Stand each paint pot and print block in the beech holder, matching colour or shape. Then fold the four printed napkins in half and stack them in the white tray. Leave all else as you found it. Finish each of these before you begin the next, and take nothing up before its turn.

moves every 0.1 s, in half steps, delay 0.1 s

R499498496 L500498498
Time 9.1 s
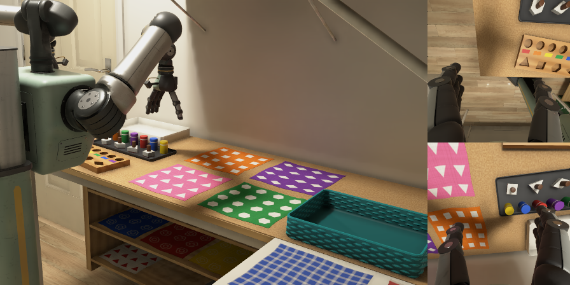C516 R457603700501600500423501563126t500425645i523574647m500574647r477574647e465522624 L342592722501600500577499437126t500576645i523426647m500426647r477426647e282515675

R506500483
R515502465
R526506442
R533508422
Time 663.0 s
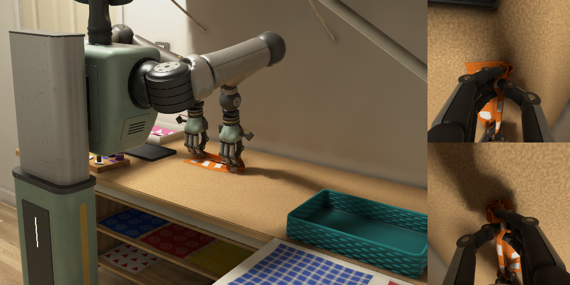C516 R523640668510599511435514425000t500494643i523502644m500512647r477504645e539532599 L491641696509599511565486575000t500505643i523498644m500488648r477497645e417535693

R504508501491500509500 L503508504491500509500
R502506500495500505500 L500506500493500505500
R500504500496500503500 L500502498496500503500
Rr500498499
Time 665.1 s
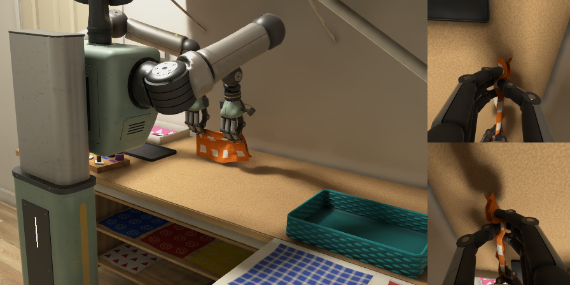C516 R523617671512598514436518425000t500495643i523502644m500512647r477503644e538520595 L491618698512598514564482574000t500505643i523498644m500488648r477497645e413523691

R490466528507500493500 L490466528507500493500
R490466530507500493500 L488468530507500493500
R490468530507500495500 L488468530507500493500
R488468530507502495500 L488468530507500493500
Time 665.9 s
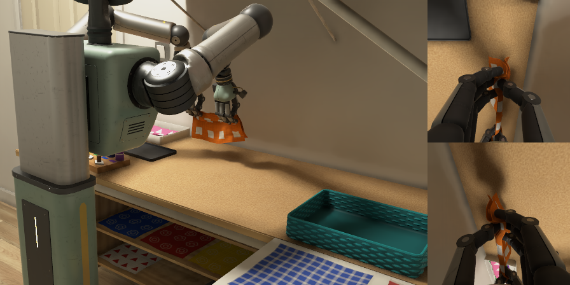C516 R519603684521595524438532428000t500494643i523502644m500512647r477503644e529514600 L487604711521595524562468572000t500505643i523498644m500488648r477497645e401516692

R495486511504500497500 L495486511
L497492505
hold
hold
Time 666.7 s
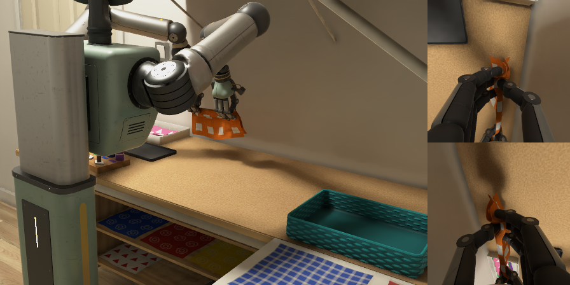C516 R518601686522594526438534429000t500494643i523502644m500512647r477503644e527513601 L486602714522594526562466571000t500505643i523495645m500488648r477494645e398516692

Li500495501m500508497r500495501
Li500495501r500495501
Li500495501
hold
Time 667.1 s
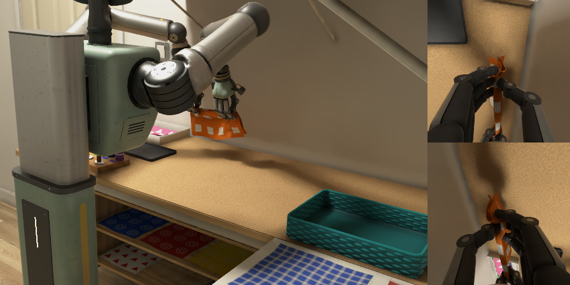C516 R518601686522594526438534429000t500495643i523502644m500512647r477503644e527513601 L486602714522594526562466571000t500505642i523490646m500488647r477488647e398516692

hold
hold
Rt500504497i500506502m500494498r500506502
Rt500506496i500505501m500492497
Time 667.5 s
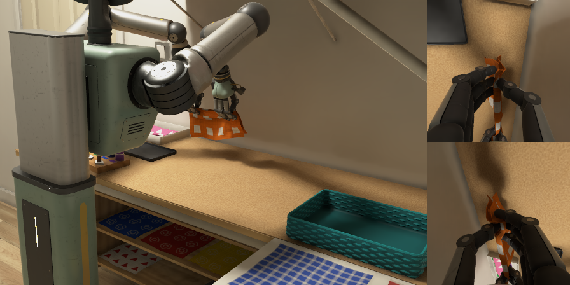C516 R518601686522594526438534429000t500495643i523502644m500512647r477503644e527513601 L486602714522594526562466571000t500505642i523487647m500488647r477487647e398516692

Ri500505501
Rt500506497i500505501r500505501
Ri500506501r500505500
Ri500505501r500504500
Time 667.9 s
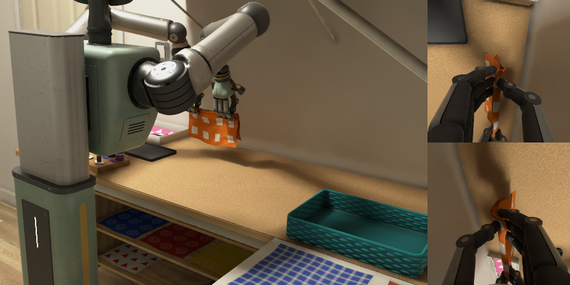C516 R518601686522594526438534429000t500495642i523508646m500512647r477510646e527513601 L486602714522594526562466571000t500505642i523487647m500488647r477487647e398516692

hold
hold
hold
hold
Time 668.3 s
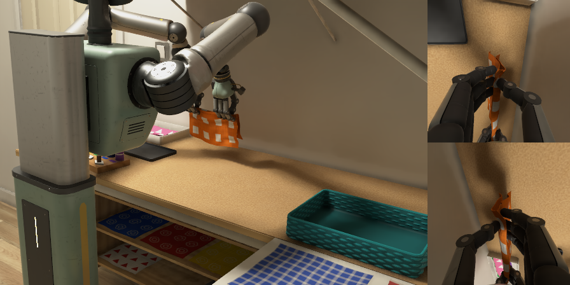C516 R518601686522594526438534429000t500495642i523512646m500512647r477513646e527513601 L486602714522594526562466571000t500505642i523487647m500488647r477487647e398516692

hold
hold
hold
hold
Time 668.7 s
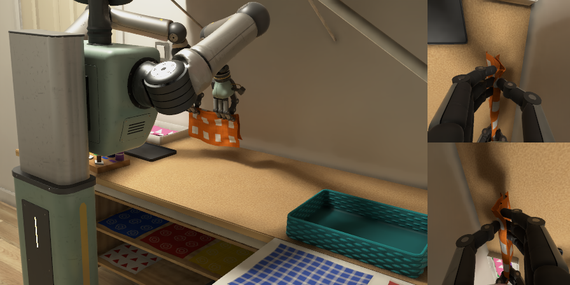C516 R518601686522594526438534429000t500495642i523512646m500512647r477513646e527513601 L486602714522594526562466571000t500505642i523487647m500488647r477487647e398516692

hold
hold
hold
hold
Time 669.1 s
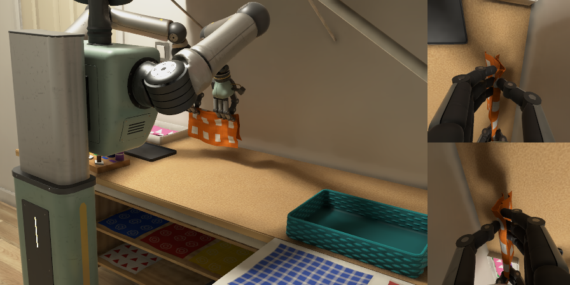C516 R518601686522594526438534429000t500495642i523512646m500512647r477513646e527513601 L486602714522594526562466571000t500505642i523487647m500488647r477487647e398516692

hold
hold
hold
hold
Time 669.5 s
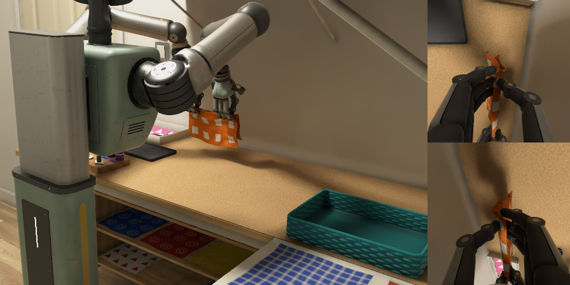C516 R518601686522594526438534429000t500495642i523512646m500512647r477513646e527513601 L486602714522594526562466571000t500505642i523487647m500488647r477487647e398516692

hold
hold
hold
hold
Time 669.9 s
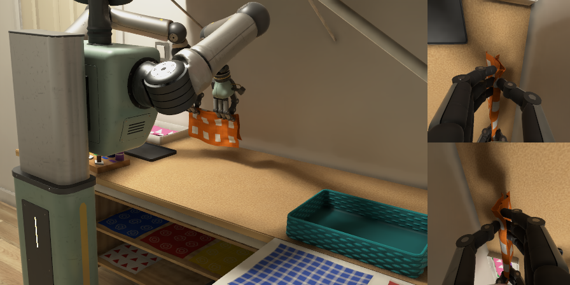C516 R518601686522594526438534429000t500495642i523512646m500512647r477513646e527513601 L486602714522594526562466571000t500505642i523487647m500488647r477487647e398516692

hold
hold
hold
hold
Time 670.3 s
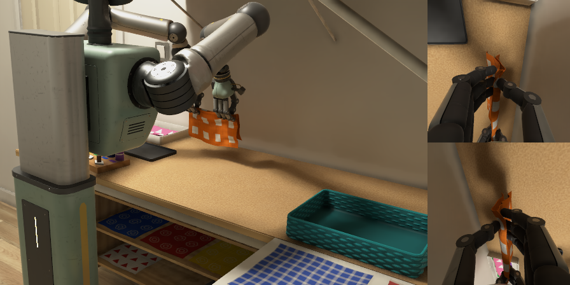C516 R518601686522594526438534429000t500495642i523512646m500512647r477513646e527513601 L486602714522594526562466571000t500505642i523487647m500488647r477487647e398516692

hold
hold
R498498488t500494502i500497500m500499499r500497500 L496498488t500506503i500504500m500502499r500504500
R495500479498500502500i500496500r500496500 L495500479i500505500r500505500e505494495
R493500469496500503500t500495502i500496500r500496500e506494489 L493500469498500502500i500505500r500506500
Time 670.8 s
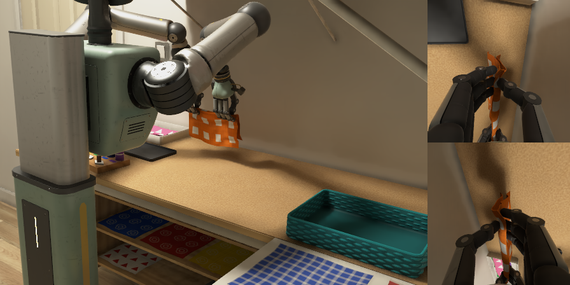C516 R518601685522594526438534429001t500493643i523511646m500511647r477512646e528513600 L486602713522594526562466571001t500507643i523489647m500488647r477489647e398515692

R490500461496500503500i500495500r500496500 L492500461497500505500i500506500r500506500
R490500459496500503500t500498501i500495500r500496500 L490502457495500505500i500505500r500506500
R492502459497500505500i500495500m500501500r500496500 L490502459i500506500r500506500
R490502461497500505500i500495500r500495500 L490500461496500503500i500506500r500505500
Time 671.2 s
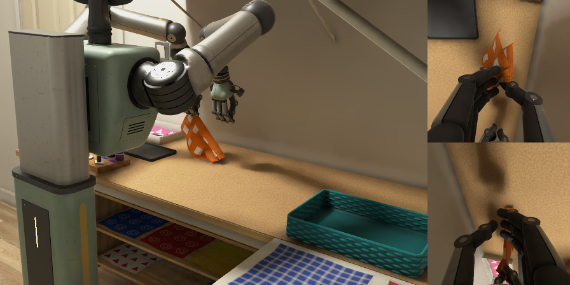C516 R516601677520595523438531428004t500489644i523506647m500511646r477507646e530511596 L484603704520595523562470572004t500511645i523495647m500489647r477495647e399514691

R490502459496500503500i500495500r500495500 L488500459497500505500t500495498i500502498m500503499r500502498
R490502459496500503500t500503499i500499499m500499500r500499499 L490502459497500505500t500489496i500504497m500506498r500504497
R492500459495500505500t500508497i500498498m500496499r500498498 L490502459496500503500t500486494i500505497m500508498r500505497
R492500459t500513495i500496497m500493498r500496498 L490502459494500503500
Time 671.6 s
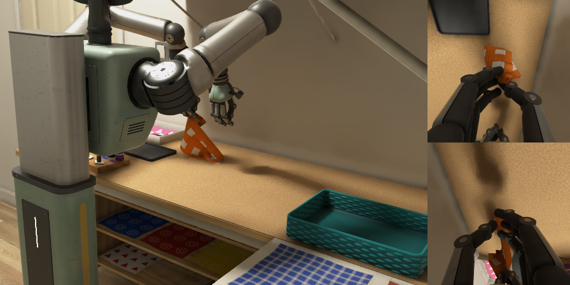C516 R514602668518596521437527427004t500490644i523501646m500511646r477503646e534511592 L482603696517596521563473573000t500508644i523500645m500490646r477500645e400513691

R490500461496500503500t500511495r500496498 L490502461495500505500m500508497
R488502461496500503500 L490502459497500505500
R490502461497500505500t500501500i500502501m500497499r500501501e510496482 L490502459496500503500m500510496
R488502459495500505500t500497502i500504502m500499500r500504502 L486502462496500503500r500501500
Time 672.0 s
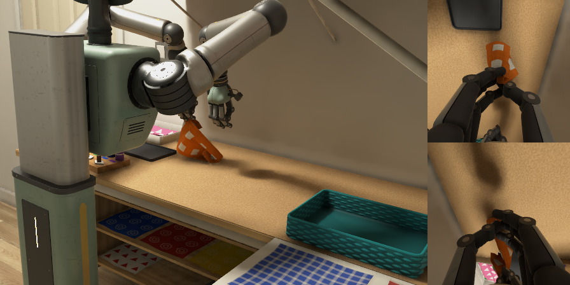C516 R512603660515597518437524426000t500496642i523498644m500510646r477500644e537511587 L480604687515597518564477574000t500506644i523503644m500488647r477503644e401513690

R484502462i500504502 L483502464497500505500
R479504467496500503500r500502501 L479504465495500505500
R475506469495500505500t500501499i500501500m500497499r500499500 L477506467495500505500e496498501
R473506469495500505500t500506497i500497499m500495498r500497499 L475506469e496496499
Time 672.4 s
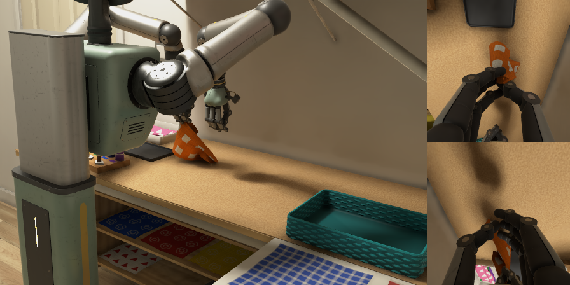C516 R509604652513598515436520426000t500494644i523502646m500510646r477503646e539510584 L476605679512598514564481574000t500506644i523503644m500488647r477504644e401513690

R473506468495500505500t500509495i500496498m500493498r500495498 L473506469496500503500e496498499
R473506468495500505500t500506497i500497499m500495498r500497499 L473504469495500505500e493490497
R474508471t500499501i500502501m500498500r500502501 L474508471495500505500e497482492
R481516479496500503500t500497502i500504502m500498500 L481516479496500503500e501494496
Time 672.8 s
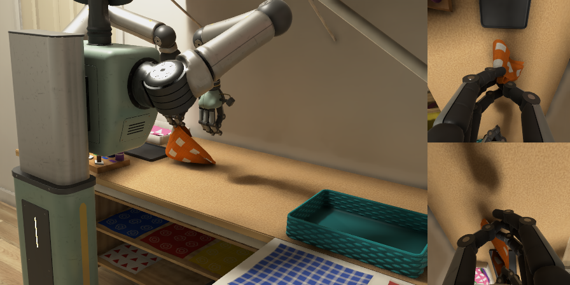C516 R503606645510599511435515425000t500496642i523499644m500509646r477499644e540510583 L471607673509599511565485575000t500506644i523503644m500488647r477504644e400511690

R490526487t500498501 L488526488
R502532502500500500500m500498499 L502532500
R510532513502500498500t500505498i500498499m500496498r500498499 L512532512502500498500
R517528518505500495500t500509496i500496498m500494497r500496498 L517526520505500495500
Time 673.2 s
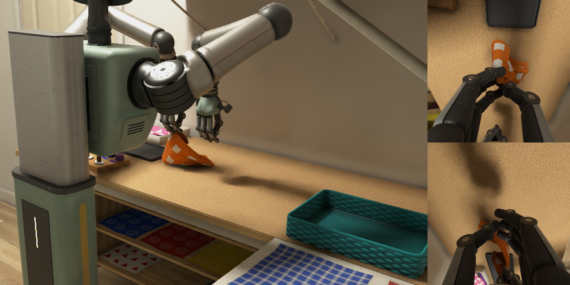C516 R502612644509599510435514425000t500493644i523502646m500509647r477502646e541513585 L470613671509599510565487575000t500506644i523503644m500488647r477504644e401512690

R519520521509500493500t500507497m500495498r500497499 L519520521509500493500
R521516521509500493500t500499500i500501500m500498499r500502501 L521516521509500493500
R522514523509500493500i500503501 L522514523509500493500
R524514525509500493500 L522514525509500493500e509522509
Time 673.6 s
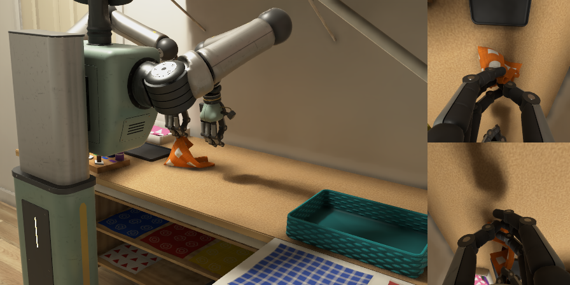C516 R506616649514598516436521426000t500495643i523500645m500510647r477500645e541516587 L475617677513598516564479574000t500506644i523503644m500488647r477504644e403515691

R524516525509500491500 L522514525509500491500e505522509
R522516527511500490500t500502499i500500501m500497499r500499500 L524514525509500491500
R522514525511498490500t500507497i500497499m500494498r500497499 L522514525511500490500
R524512523514500488500t500510496i500495498m500493498r500495498e497506508 L524512525514500488500
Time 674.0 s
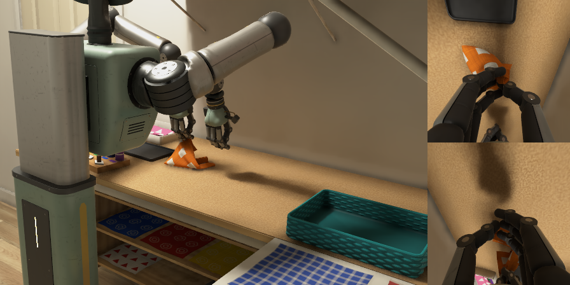C516 R512620656520595523438530428000t500494643i523502646m500509646r477502646e541519589 L480621683519596522562470572000t500506644i523503644m500488647r477504644e405519692

R522512525518500485500t500504499i500499500m500496499r500499500 L522512523518500483500
R520510525520500483500t500498501i500503501m500498499r500503501 L522512523520500483500
R522512525520500483500t500498501m500497499 L522510525520500483500
R521512521518500483500 L522510523518500483500
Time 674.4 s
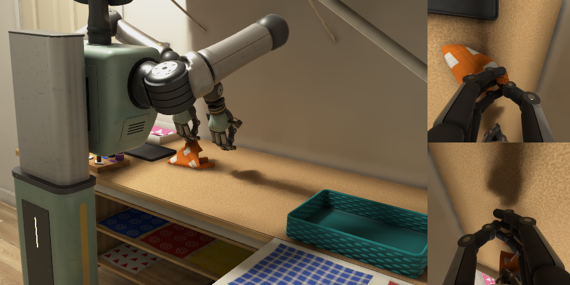C516 R517623662530589535442546433000t500495644i523501645m500510647r477501645e540520592 L485624689529589535558454567000t500506644i523503644m500488647r477504644e407522693

R519510519516500486500 L519510519514500486500
R512506514513500490500t500501500 L512506514510500488500
R507504509507500493500 L507504509509500493500
R503500504503500495500
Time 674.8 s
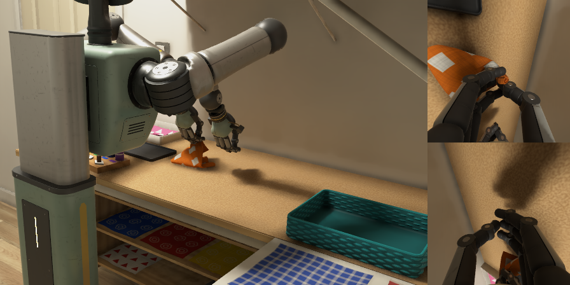C516 R521625666537582544447558438000t500494644i523502646m500509647r477502646e539523594 L489626694537582544553443562000t500506644i523503644m500488647r477504644e409525693

hold
hold
hold
R500498498
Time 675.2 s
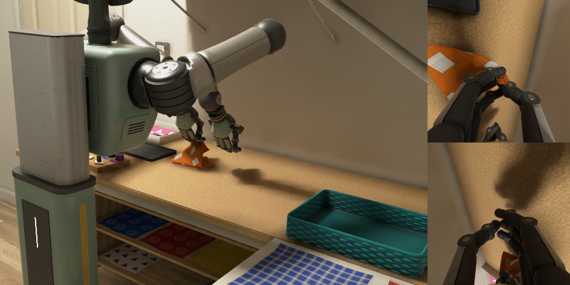C516 R521625667538581544447559439000t500494644i523502646m500509647r477502646e539524595 L489626694538581545553441561000t500506644i523503644m500488647r477504644e409526693

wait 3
R503496493503500504500 L499488496
R510494486503500508500 L499476492502500498500
R515490480503500510500 L500464486e501476490
R519488475504498512500 L499458482502500500500
